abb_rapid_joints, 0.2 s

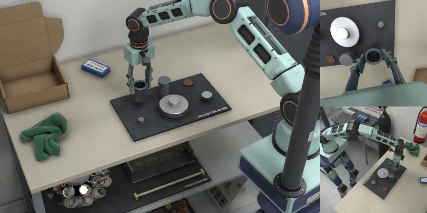R joints -3 58 24 66 -23 60 29, 639 177 101, 0 1 -100, 0 100 1, 57. Torso joints 439. Base. Camera -678 949 1353, 62 -41 -67, -55 -84 0
MoveAbsJ [-3.2,58.0,24.3,66.3,-23.2,59.9,28.6], vmax, fine, tool0;
g_MoveTo 57.1;
Set_torso [438.8];
Set_base [0.0,0.0,0.0];

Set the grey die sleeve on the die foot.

MoveAbsJ [1.8,49.2,25.0,79.3,-22.0,56.2,27.8], vmax, fine, tool0;
g_MoveTo 45.0;
